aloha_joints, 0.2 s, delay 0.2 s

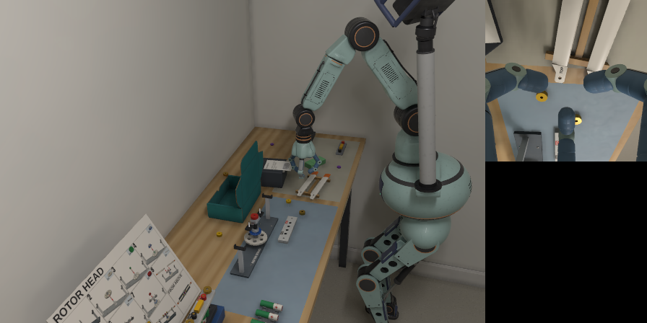R joints -20 20 124 -5 28 -129, 354 140 91, 0 1 -100, -89 45 1, 38, tips 0 -27 133, 23 13 132, -23 14 132. Torso joints 271. Base. Camera -10 1701 1040, 32 -81 -48, -94 -34 -6
[-0.353, 0.356, 2.160, -0.087, 0.497, -2.248, 0.27, 0.000, -0.027, 0.133, 0.023, 0.013, 0.132, -0.023, 0.014, 0.132, 0.271, 0.000, 0.000, 0.000]

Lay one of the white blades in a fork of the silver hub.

[-0.279, 0.385, 2.223, -0.094, 0.400, -2.613, 0.27, 0.000, -0.027, 0.133, 0.023, 0.013, 0.132, -0.024, 0.014, 0.132, 0.271, 0.000, 0.000, 0.000]
